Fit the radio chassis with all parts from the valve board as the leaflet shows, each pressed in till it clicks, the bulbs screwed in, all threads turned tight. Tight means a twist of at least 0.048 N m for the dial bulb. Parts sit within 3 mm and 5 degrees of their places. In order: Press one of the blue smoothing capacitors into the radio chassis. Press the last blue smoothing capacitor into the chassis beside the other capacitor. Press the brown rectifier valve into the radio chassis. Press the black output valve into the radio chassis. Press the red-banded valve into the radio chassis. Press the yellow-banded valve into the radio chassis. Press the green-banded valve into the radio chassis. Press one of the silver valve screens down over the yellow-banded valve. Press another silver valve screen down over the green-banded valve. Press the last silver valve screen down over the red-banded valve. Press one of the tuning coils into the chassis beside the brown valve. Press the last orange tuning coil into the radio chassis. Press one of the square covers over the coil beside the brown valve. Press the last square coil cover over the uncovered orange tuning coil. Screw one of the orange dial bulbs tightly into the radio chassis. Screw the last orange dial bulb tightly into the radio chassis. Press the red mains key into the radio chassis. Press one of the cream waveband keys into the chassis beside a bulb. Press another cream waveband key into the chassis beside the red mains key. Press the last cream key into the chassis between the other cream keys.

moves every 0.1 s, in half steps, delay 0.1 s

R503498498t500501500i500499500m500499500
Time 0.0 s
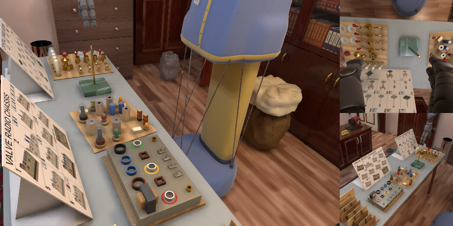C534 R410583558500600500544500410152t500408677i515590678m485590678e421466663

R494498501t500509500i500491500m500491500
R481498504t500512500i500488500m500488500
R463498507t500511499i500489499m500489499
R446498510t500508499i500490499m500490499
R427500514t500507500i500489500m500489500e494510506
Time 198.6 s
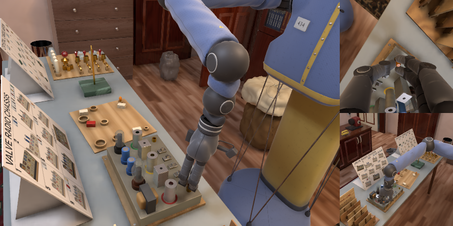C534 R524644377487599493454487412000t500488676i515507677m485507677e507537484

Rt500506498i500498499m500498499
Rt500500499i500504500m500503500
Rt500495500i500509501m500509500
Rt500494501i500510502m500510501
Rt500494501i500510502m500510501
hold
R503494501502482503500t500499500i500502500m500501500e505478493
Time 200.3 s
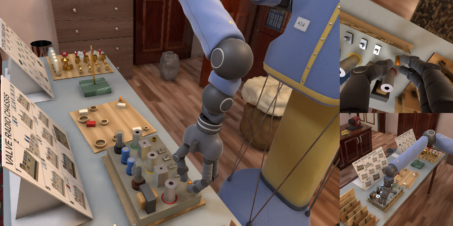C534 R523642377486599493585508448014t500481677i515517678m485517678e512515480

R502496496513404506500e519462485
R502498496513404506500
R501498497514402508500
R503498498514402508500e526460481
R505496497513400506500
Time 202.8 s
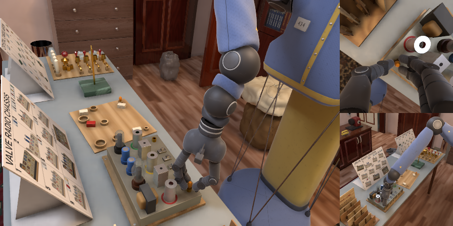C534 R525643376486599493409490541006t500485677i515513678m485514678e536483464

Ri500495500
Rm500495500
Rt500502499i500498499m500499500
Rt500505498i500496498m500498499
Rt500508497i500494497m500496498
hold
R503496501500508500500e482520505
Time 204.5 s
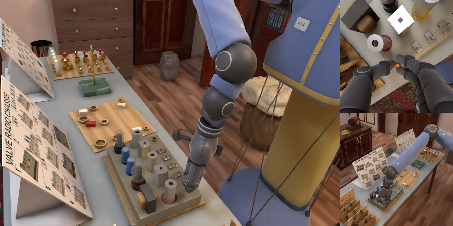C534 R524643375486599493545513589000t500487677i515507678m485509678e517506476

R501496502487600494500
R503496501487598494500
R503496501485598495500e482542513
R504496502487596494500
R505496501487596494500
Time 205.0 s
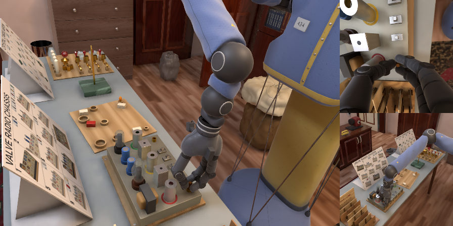C534 R523643376486599493596515522000t500487677i515506677m485508678e512516479

R504496500487596494500
R505496501487594494500e491538505
R507496500487596494500
R506498499487596494500
R506496499487594494500
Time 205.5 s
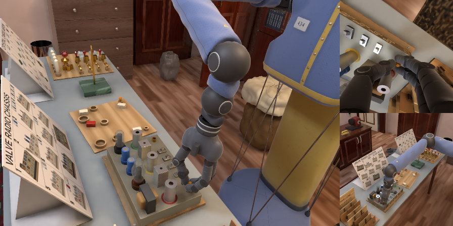C534 R523644377486599493569505428000t500487677i515505677m485508678e508529483

R506496499485596495500e497534502
R507498496485596495500
R507498496487594494500
R505498497487594494500e497530499
R507498496488582495500e502492496
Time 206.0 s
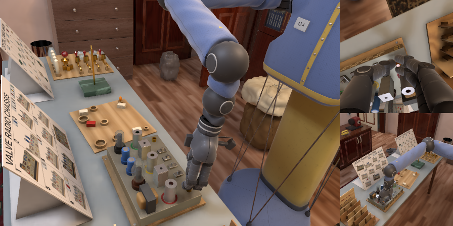C534 R524644377486599493484491402000t500488677i515505677m485508678e507538484

R505498497491564496500e507456492
R504498495494538497500e507462492
R502496496497512499500
hold
hold
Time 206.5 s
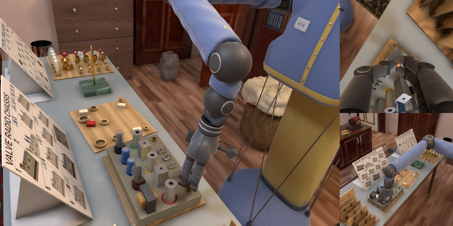C534 R524644377486599493454487412000t500488676i515504677m485508678e508531483

Rm500496498
Rt500503498i500502500m500501499
Rt500496500i500510501m500506500
Rt500494500i500512501m500508500
R502496496t500494501i500513502m500509501
Ri500511501m500507501
Rt500499500i500503500m500502500
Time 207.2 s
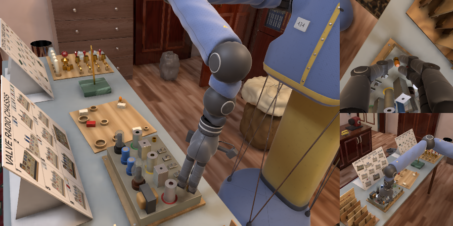C534 R524644377486599493455487412013t500482677i515517678m485517678e508531483

hold
R503496501501488502500i500498500m500499500e505486493
R502492499504466502500
R502488499509442504500e508466493
R501492502513420506500e509464492
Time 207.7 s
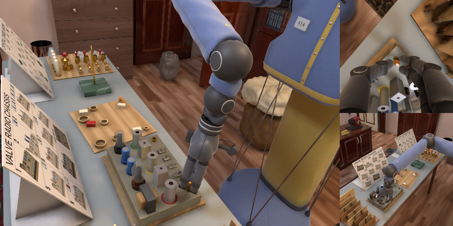C534 R524643377486599493471489405013t500482676i515517678m485517678e509528482

R499492498513406506500e511460491
R499496498513404506500e511464491
R499496498513404506500
R500498500514402508500e515464487
R499498498513404506500
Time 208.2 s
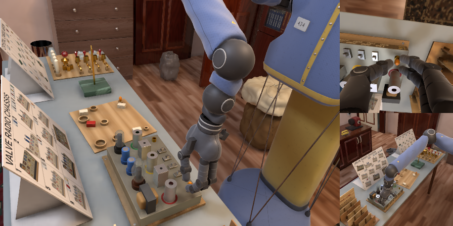C534 R523642377486599493565504424013t500482676i515517678m485517678e513514479

R502496496513402506500e521460484
R501496497513402506500
R501496497514400508500
R503498498514398508500e528460480
R502498496514398508500
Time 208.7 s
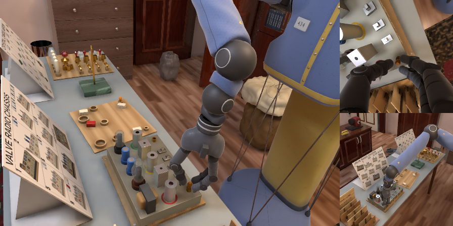C534 R523642376486599493599514500013t500482676i515517678m485517678e517505476

R502496496514398508500e533460477
R505496497513400506500
R503496498513400506500e535460477
R504498500514400508500
R504498500514398508500
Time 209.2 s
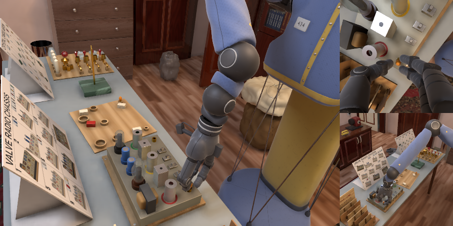C534 R524642375486599493553514584013t500482676i515517678m485517678e527492470

R507498500515398505500e542466473
R507498500515398505500
R508500507514398508500
R509502511513402506500
R506504510510418506500e505498497
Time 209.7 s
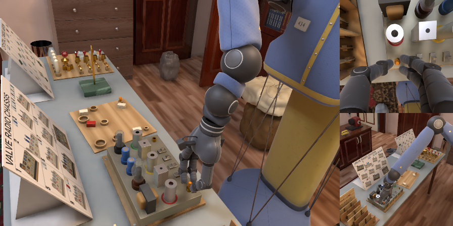C534 R525643376486599493450499587013t500482676i515517678m485517678e542479462

R503506510507440505500e471522514
R500504507504468502500e470524512
R501500502502490499500
hold
hold
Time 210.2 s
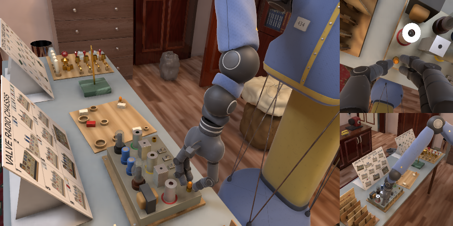C534 R525644378486599493428495569013t500482676i515517678m485517678e538481464

Rt500504500i500496500m500496500
Rt500505500m500495500
Ri500495500
Rt500499500i500501500m500495500
Rt500499500i500501500m500495500
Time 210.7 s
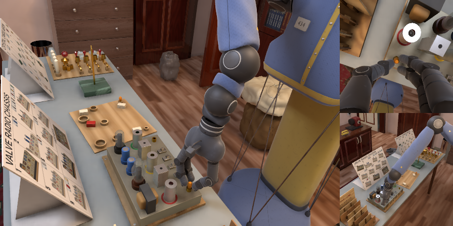C534 R525644378486599493428495569007t500484677i515515679m485513678e538481464

Rm500495500
Rt500504499i500496499m500498499
Rt500511496i500491497m500495497
R503498501500504500500
R502498499497522499500t500509496e467532514
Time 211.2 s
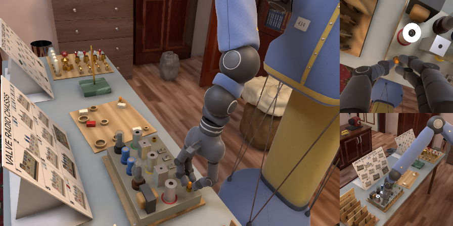C534 R526644377486599493428495569002t500486676i515515678m485506676e538481464

R501498497494544497500i500491497e434562533
R501498497491564496500m500499500e432572534
R502498496488580495500t500508497m500499500
R503498494488590495500t500510496i500491496m500498499
R503496494488594495500t500512495i500489496m500497499
